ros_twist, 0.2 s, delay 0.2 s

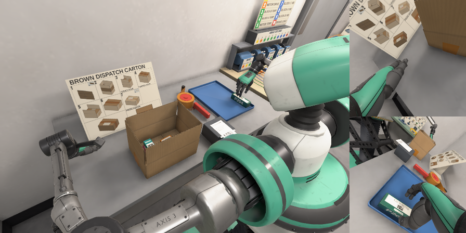R 504 -464 76, -1 0 -100, -3 100 0, 53, tips 15 13 125, 24 81 125, 6 81 125, -10 40 66, -21 39 60. L 461 499 83, -21 10 -97, -90 37 23, 30, tips 55 -104 74, 27 -144 97, 5 -153 102, -17 -145 97, -39 -123 85. Base. Camera -10 469 692, 59 -46 -66, -56 -82 7

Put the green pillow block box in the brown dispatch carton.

right_twist: {linear: {x: -0.001, y: 0.000, z: -0.056}, angular: {x: 0.00, y: 0.00, z: 0.00}}
right_gripper: {position: 0.054}
right_thumb: {thumb_x: 0.000, thumb_y: 0.000, thumb_z: 0.000}
right_index: {index_x: 0.000, index_y: 0.000, index_z: 0.000}
right_middle: {middle_x: 0.000, middle_y: 0.000, middle_z: 0.000}
right_ring: {ring_x: 0.000, ring_y: 0.000, ring_z: 0.000}
right_little: {little_x: 0.000, little_y: 0.000, little_z: 0.000}
left_twist: {linear: {x: 0.000, y: 0.000, z: 0.000}, angular: {x: 0.00, y: 0.00, z: 0.00}}
left_gripper: {position: 0.030}
left_thumb: {thumb_x: 0.000, thumb_y: 0.000, thumb_z: 0.000}
left_index: {index_x: 0.000, index_y: 0.000, index_z: 0.000}
left_middle: {middle_x: 0.000, middle_y: 0.000, middle_z: 0.000}
left_ring: {ring_x: 0.000, ring_y: 0.000, ring_z: 0.000}
left_little: {little_x: 0.000, little_y: 0.000, little_z: 0.000}
cmd_vel: {linear: {x: 0.000, y: 0.000}, angular: {z: 0.00}}
